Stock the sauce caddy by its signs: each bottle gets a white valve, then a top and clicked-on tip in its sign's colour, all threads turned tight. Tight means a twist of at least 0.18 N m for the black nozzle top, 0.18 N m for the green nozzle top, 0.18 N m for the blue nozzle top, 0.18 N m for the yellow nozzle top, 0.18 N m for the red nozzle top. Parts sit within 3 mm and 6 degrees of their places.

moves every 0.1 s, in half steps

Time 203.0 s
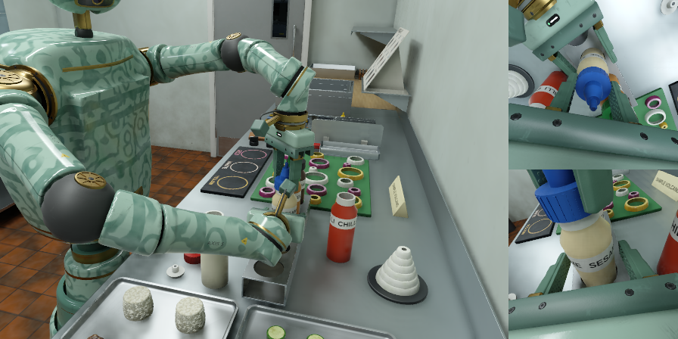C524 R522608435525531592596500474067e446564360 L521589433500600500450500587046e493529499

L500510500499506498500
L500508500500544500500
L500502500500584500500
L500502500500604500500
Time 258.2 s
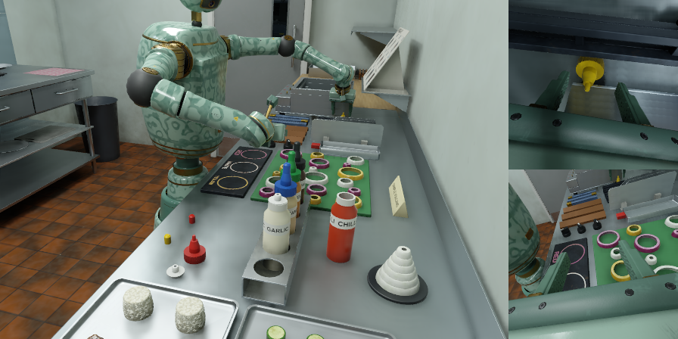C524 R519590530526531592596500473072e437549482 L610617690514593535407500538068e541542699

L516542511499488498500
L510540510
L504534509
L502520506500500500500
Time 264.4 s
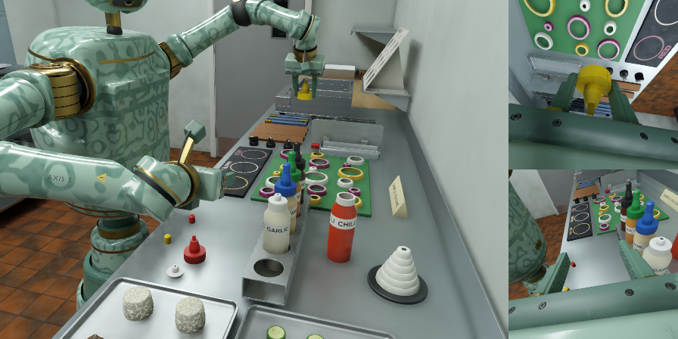C524 R483575410526531592596500473072e397546362 L543565544512593535406500533046e492505581

B498444500
L498500501 B498445500
B498447500
B499451500
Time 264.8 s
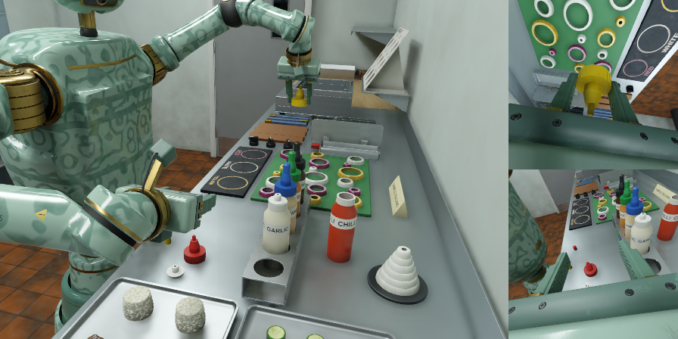C524 R476575388526531592596500473072e391546340 L536564522512593535406500533046e486505559

B499452500
B499454500
B498457500
B499460500
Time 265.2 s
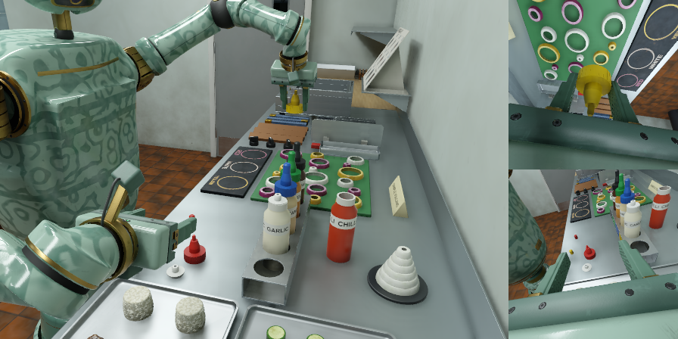C524 R471575369526531592596500473072e385546321 L531565503512593535405500533046e480505541

B499463500
B499467500
B499470500
B499473500
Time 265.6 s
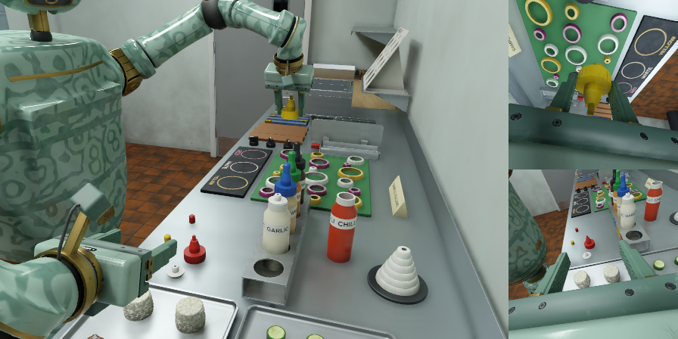C524 R466575355526531592596500473072e381546307 L527565490512593535405500533046e476505527

B499477500
B499481500
B500486500
B500489500
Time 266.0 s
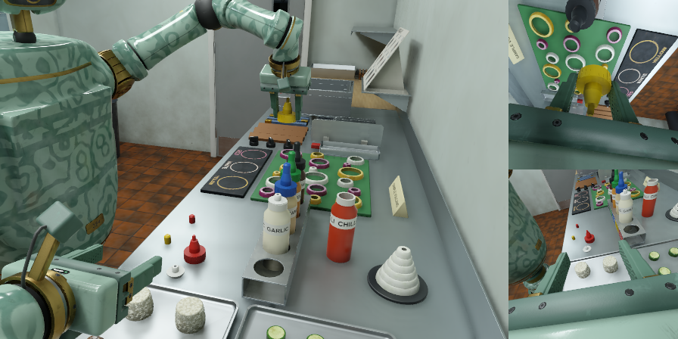C524 R464575347526531592596500473072e379546299 L524565482512593535405500533046e474505519

B500493500
hold
hold
R500498503
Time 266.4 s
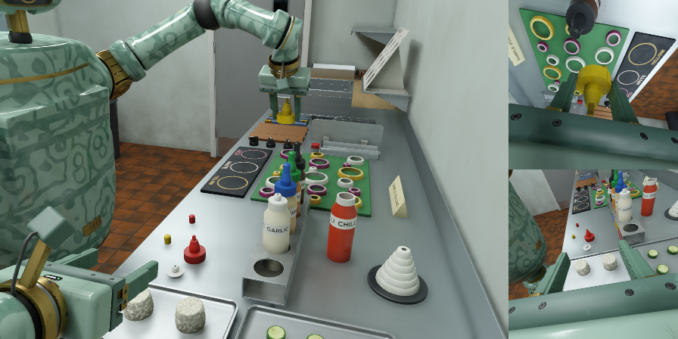C524 R463575346526531592596500473072e378546297 L524565480512593535406500533046e473505517

hold
hold
R515508519 L497500472500508500500
R533518540 L493504445500516500500
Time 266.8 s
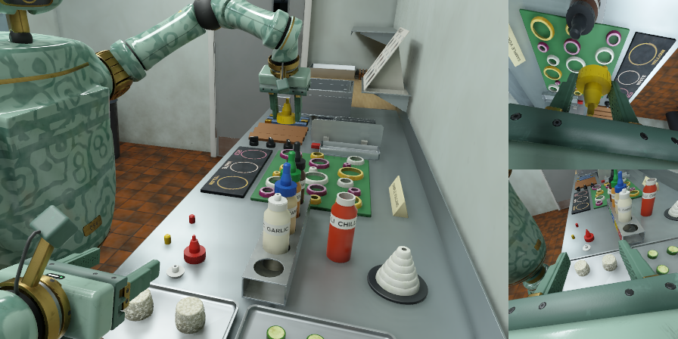C524 R464576347526531592596500473072e379546297 L524565478513593535406500535046e474505516

R552530558 L492508418500522500500
R562536568 L492508400500526500500
R566538576 L490506392500530500500
R567536577 L489508387497530500500
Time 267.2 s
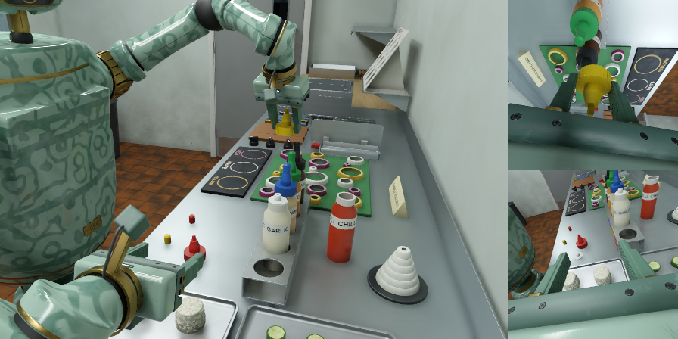C524 R477583361525531592596500474072e394550299 L522566458519593533414500551046e477505502

R567536577e584518524 L489508390497530500500
R567538577e586516530 L490508392500530500500
R568536579e586522537 L489508390500530500500
R568536576 L490508392497530500500
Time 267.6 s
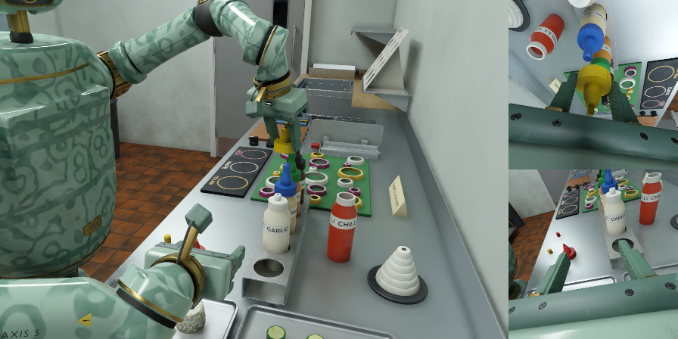C524 R491591377525531592596500474072e411554305 L521568435525593528427499568046e479508485

R568538579 L490512394497530500500
R567538577 L491520409499526498500
R567538577 L494530439499516498500
R566534573 L497536472499508498500
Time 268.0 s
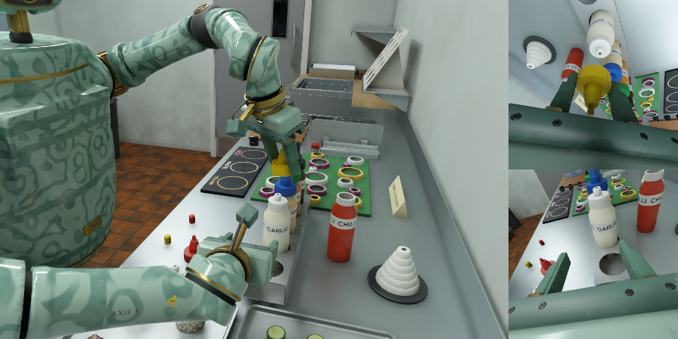C524 R506599394525531592596500474072e428561317 L519572416530593523440500580046e479513471

R555528561 L500524493
R538520546 L500508500
R521512524
hold
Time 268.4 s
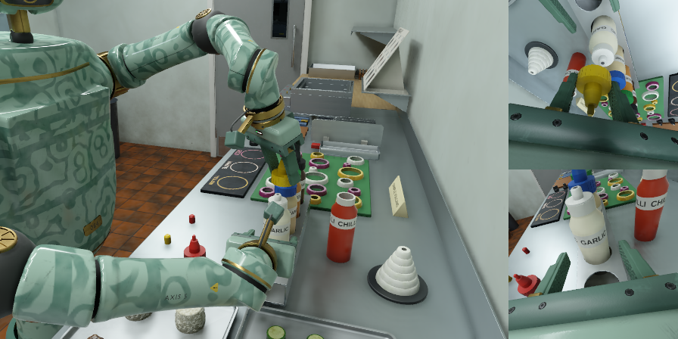C524 R514604404525531592596500474072e436565328 L519576415530593522441500581046e479515470

hold
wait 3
L498498501
hold
L500498503
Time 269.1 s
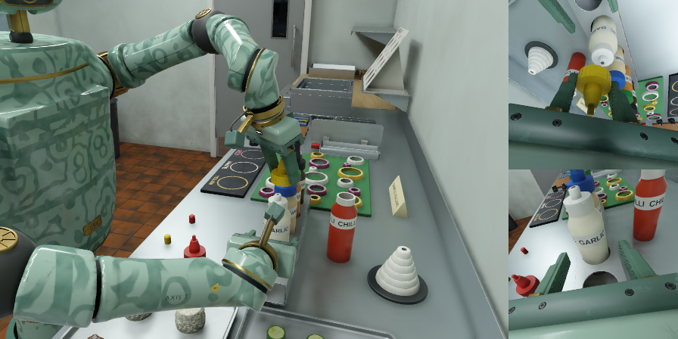C524 R514604404526531592596500473072e436565327 L519576415530593522441500581046e479515471

hold
hold
hold
L496512505
L496524511e511518511
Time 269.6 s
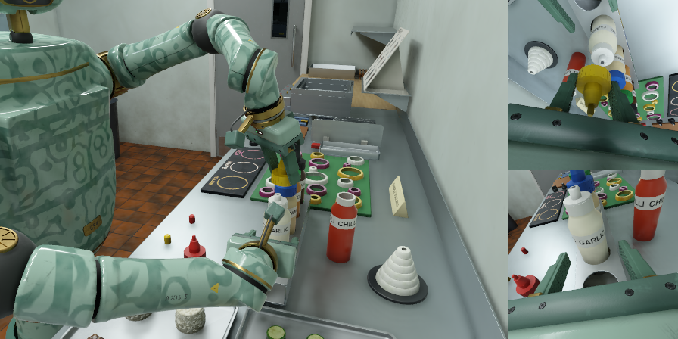C524 R514604404526531592596500473072e436565327 L519577416530593522441500581046e480515471

L495528514e513520513
L496524511e506508511
L498512507e503504508
L497502502e502504503
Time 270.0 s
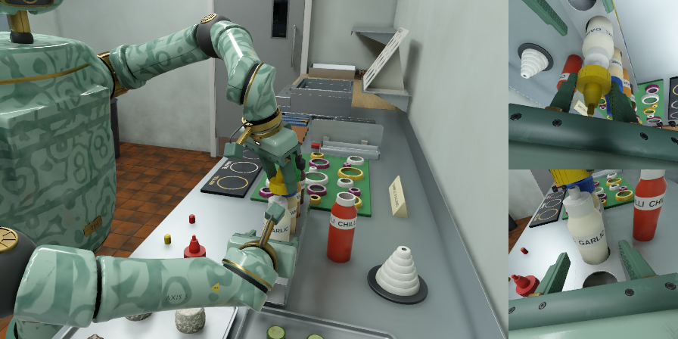C524 R514604404526531592596500473072e436565327 L518581418530593522441500581046e481518474

Le500500500
hold
hold
L493510498
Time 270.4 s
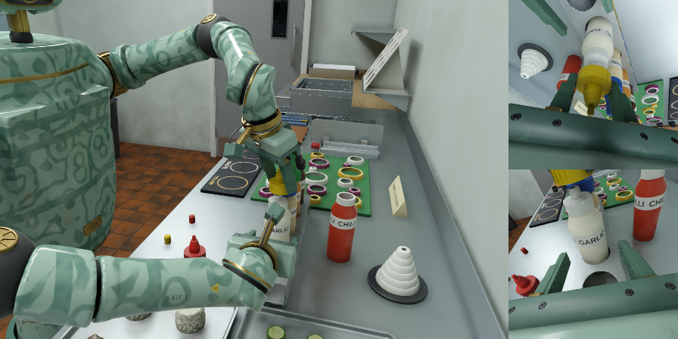C524 R514604404526531592596500473072e436565328 L518582418530593522441500581046e481518474

L490520493
L492522493
L496518498
L498516501
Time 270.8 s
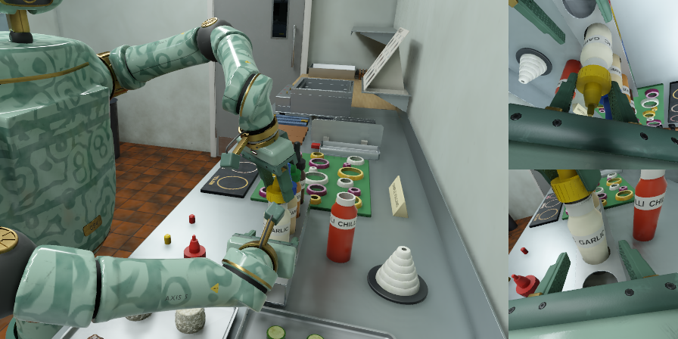C524 R514604404526531592596500473072e436565328 L517586417530593522441500581046e482520472

L498514501
L498508501
hold
hold
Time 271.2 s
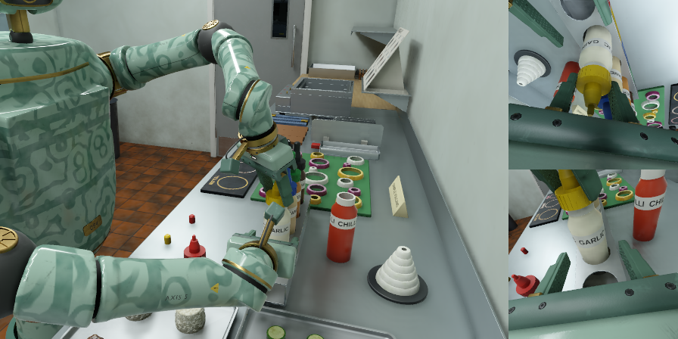C524 R514604404526531592596500473072e436565328 L517588417530593522441500581046e482521473

L498504501
L500508500
L499506498
L499502498500500500516
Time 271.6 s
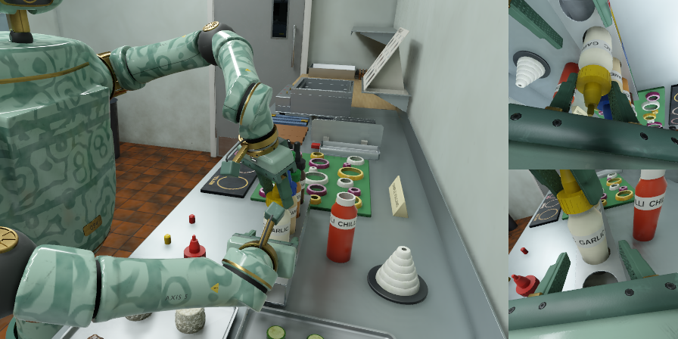C524 R514604404526531592596500473072e436565328 L517589417530593522441500581046e482522472

hold
L498500501
hold
L498494501
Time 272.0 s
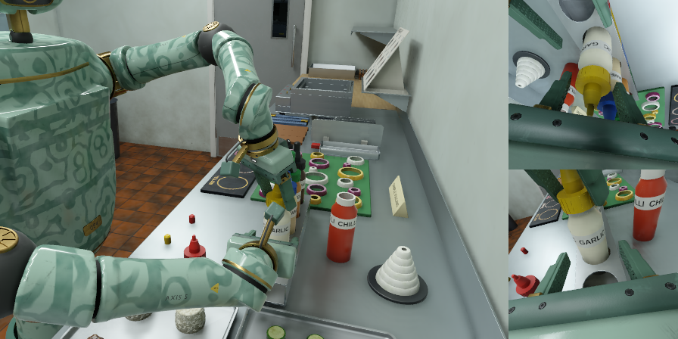C524 R514604404526531592596500473072e436565328 L517589417530593522441500581062e482522472

L498474501498500501500
L500454500498500504500
L499454498491500512500
L497466500484500522503
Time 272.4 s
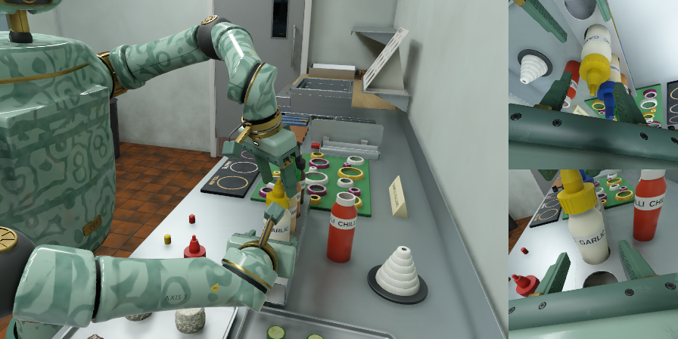C524 R514604404526531592596500473072e436565328 L517581417525595518441500581062e482518474

L497480500481500527500
L499484498479500529500
L498486497479500529500
L496486498482500526500
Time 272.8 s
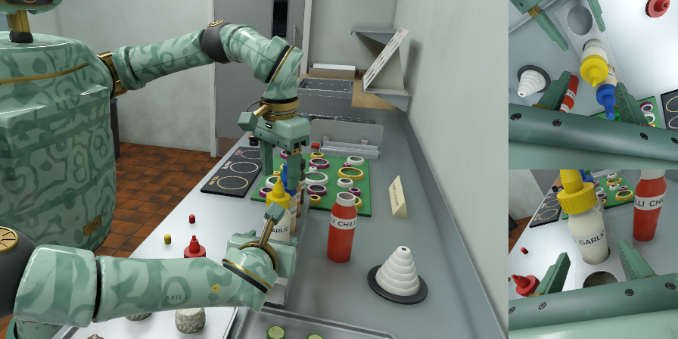C524 R514604404526531592596500473072e436565328 L517578416504600503441500581065e484521479

L497492500489500516500
L498496501
hold
hold
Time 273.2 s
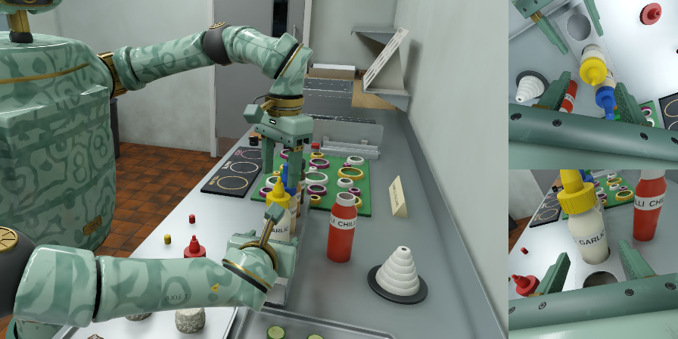C524 R514604404526531592596500473072e436565327 L516577416500600500441500581065e484522481

R503504520 L498516501
R506510541 L497534500
R508512550 L498544501
R510512546e520504530 L498542501
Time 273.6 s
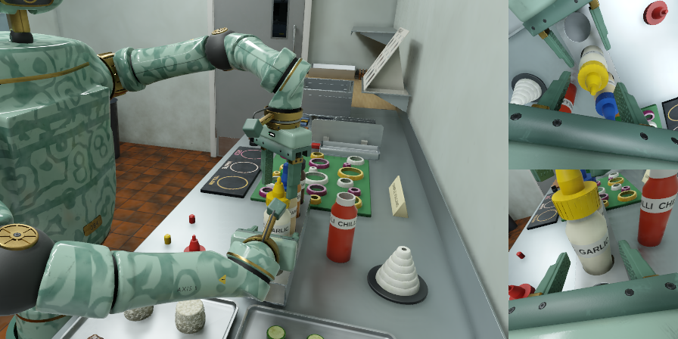C524 R516606412525531592596500473072e439567331 L516585416500600500441500581065e485525481

R509512541500500500500 L497538500
R507510535 L497530500
R504506522 L498520501
hold
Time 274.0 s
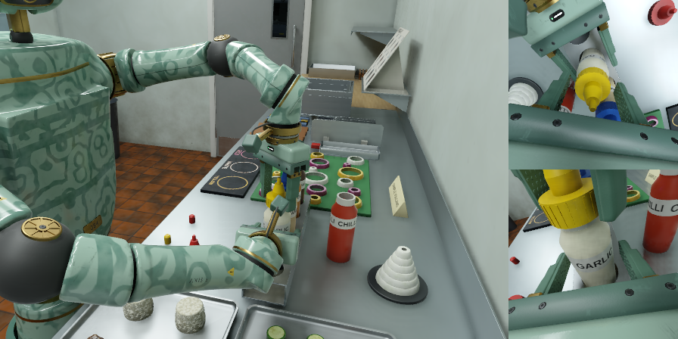C524 R517608418525531592596500473072e442568337 L516590416500600500441500581065e486529481

hold
L497498500500500500475
hold
L500498500
